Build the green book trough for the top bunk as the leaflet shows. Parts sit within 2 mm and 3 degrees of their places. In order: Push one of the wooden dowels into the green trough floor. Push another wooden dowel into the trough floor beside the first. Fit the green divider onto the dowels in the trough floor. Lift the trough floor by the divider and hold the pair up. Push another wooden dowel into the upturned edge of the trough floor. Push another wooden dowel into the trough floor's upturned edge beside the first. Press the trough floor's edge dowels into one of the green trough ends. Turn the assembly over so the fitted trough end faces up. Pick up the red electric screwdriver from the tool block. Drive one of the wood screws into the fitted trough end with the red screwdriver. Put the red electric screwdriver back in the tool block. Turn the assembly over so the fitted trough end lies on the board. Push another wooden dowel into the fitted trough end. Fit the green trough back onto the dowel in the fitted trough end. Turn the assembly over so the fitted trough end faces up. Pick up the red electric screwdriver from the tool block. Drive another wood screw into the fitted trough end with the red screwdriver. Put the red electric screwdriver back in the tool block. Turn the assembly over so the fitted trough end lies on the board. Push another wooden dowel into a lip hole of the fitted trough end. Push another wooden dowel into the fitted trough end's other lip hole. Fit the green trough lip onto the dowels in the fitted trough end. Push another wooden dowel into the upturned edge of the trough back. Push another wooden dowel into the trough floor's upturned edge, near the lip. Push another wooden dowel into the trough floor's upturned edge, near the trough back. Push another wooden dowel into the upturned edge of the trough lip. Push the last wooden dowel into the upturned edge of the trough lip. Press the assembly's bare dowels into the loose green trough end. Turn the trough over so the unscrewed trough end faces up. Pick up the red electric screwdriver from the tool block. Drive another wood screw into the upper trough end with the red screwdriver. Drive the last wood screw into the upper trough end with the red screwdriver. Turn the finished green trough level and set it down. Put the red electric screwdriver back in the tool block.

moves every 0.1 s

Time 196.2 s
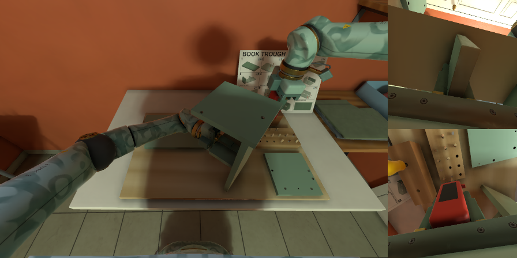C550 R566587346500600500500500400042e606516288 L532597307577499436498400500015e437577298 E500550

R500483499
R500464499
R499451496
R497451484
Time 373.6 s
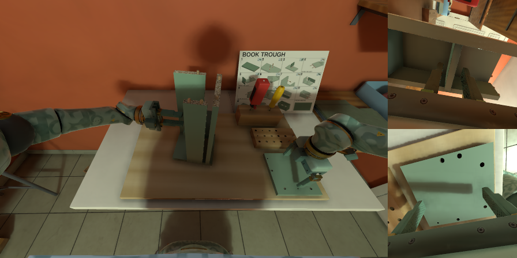C550 R588626308500600500500500400110e632546256 L488595340599500484500400500035e400558296 E500550

R498518498
R488511499500500500500
R477510498
R473510497
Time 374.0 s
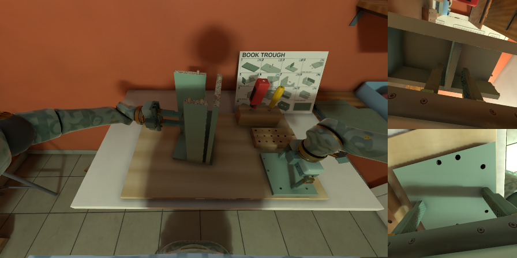C550 R584630307500600499499499400109e631548260 L488595340599500484500400500035e401558297 E500550

R473510497
R473510497
R472510497
R471510497
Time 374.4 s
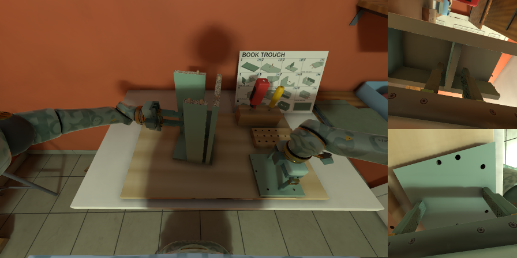C550 R572630306501600499499499400109e627550267 L488595340599500484500400500035e400558297 E500550

R471510496
R471510496
R470510496
R470510497e484509520
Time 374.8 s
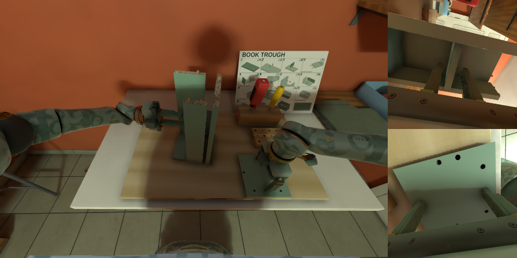C550 R560630305501600499499499400109e621553274 L488595340599500484500400500035e400558297 E500550

R473510497501497501500
R483510498501483501500
R493510498501468501500
R499510499501460500500
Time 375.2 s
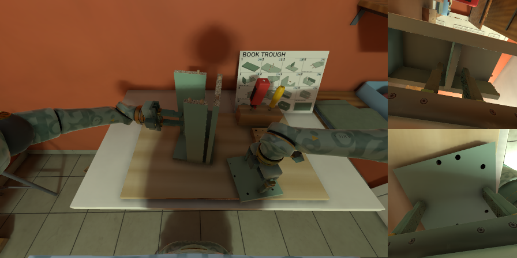C550 R553630305500600499523499403109e617553280 L488594340599500484500400500035e400558296 E500550

R501510499501458500500
R502510500501458500500
R501510500501458501500
R502510500501458500500
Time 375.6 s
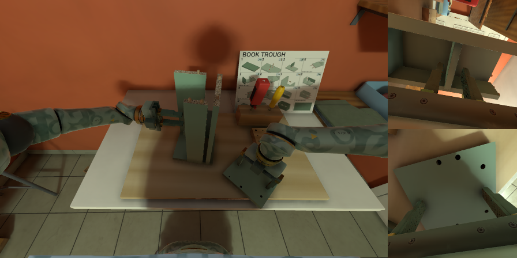C550 R553630304500600499574499433110e616549282 L488594340599500484500400500035e400558296 E500550

R502510500501461500500
R502510500500475501500
R502507500500489501500
R502490500
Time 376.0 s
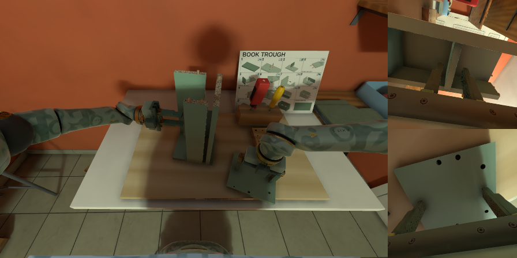C550 R553630305500600499593499464110e616546283 L488594340599500484500400500035e400558296 E500550

R502473499
R500474499
R499489498
hold
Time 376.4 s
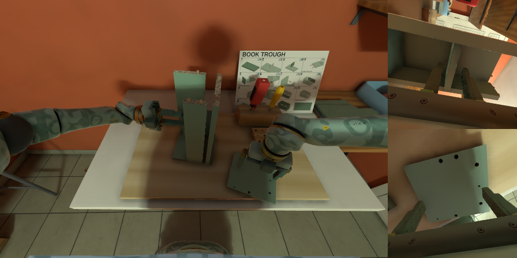C550 R553622304500600500594500465110e617542282 L488594340599500484500400500035e400557296 E500550

hold
R504478502500502500460
R508457503500505500460
R510448503499507500460
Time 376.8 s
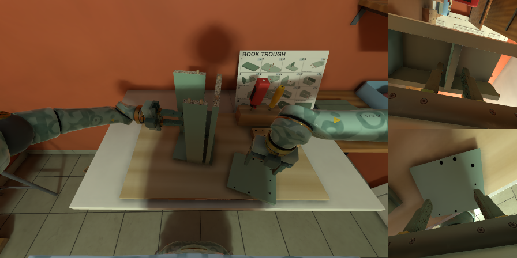C550 R554616305499600500593501463080e619538279 L488594340599500484500400500035e400557296 E500550

R511449503499508499460 L503500499
R511449503499508499460 L518500498500501500500
R510448502499507500471 L533499495
R510448501499507500500 L537499494499501500500
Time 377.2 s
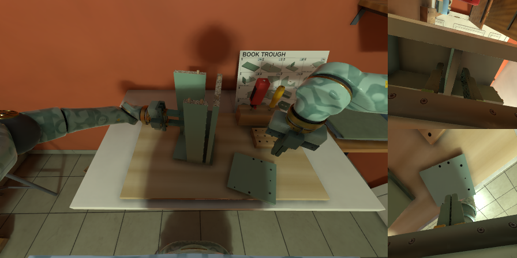C550 R559591306499600499588500452000e623528274 L495594339598500483500400500035e404558298 E500550

R510448501499508499500 L533499494
R509448501500508499500 L527500495
R509448501500507500500 L523500495
R509447500500507500500 L518500496
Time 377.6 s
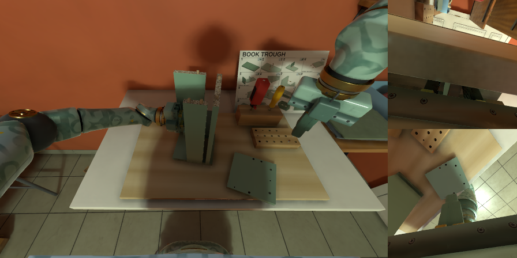C550 R563569307499600499582500443000e624520269 L507594337598500482500400501035e410560300 E500550

R509447499500507499500 L512500497500500500465
R509448499500507499500 L506499498
R509449499500507500500
R509449499500506500500e493472491
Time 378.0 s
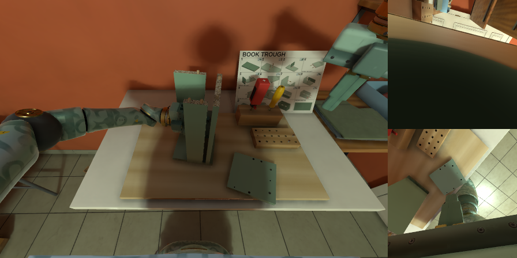C550 R567547307499600499575500434000e623511266 L511594336598500482500400501015e412560301 E500550

R509450499501506499500e493472490
R508460499501505499500
R505473499500503500500
R503487499 L500497500
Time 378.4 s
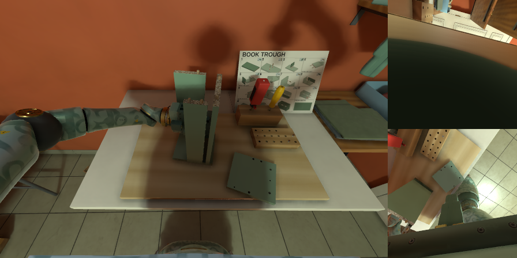C550 R570530307499600500571500429000e620502263 L511594336598500482500400501015e412560301 E500550

L501492498501500499500
L509480493507500497500
R500499499 L518469486513500495500
L522468482516501495500
